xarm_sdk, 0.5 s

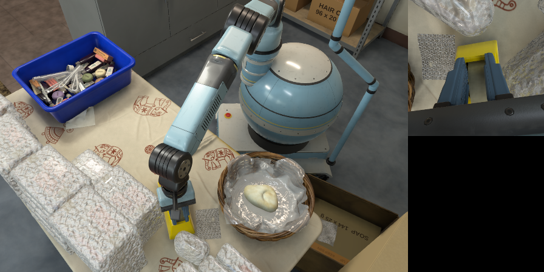R 489 862 108, -6 20 -98, 96 28 0, 25. Camera 427 1258 1003, -1 -61 -79, -100 0 1
arm.set_servo_cartesian([489.2, 861.8, 107.8, -179.8, -12.1, 106.3])
arm.set_gripper_position(225)

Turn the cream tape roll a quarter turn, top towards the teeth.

arm.set_servo_cartesian([492.7, 854.1, 116.1, -180.0, -22.4, 106.3])
arm.set_gripper_position(189)
